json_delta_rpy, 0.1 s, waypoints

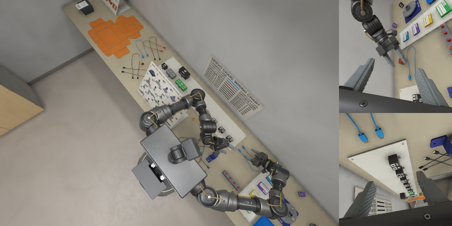R 574 -332 946, 5 67 -74, -100 8 1, 72. L 397 -194 1123, 45 -79 -42, -49 18 -85, 72. Base. Camera -61 -8 2284, 25 22 -94, 78 -63 6

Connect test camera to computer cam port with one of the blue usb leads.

{"right": {"position": {"x": 13.1, "y": -0.6, "z": -48.2}, "rotation": {"roll": 0.1, "pitch": 0.4, "yaw": -0.9}}, "left": {"position": {"x": 0.1, "y": 0.0, "z": 0.0}, "rotation": {"roll": 0.6, "pitch": -0.5, "yaw": -0.1}}, "base": {"forward": -0.4, "left": 0.0, "turn_left": 0.1}}
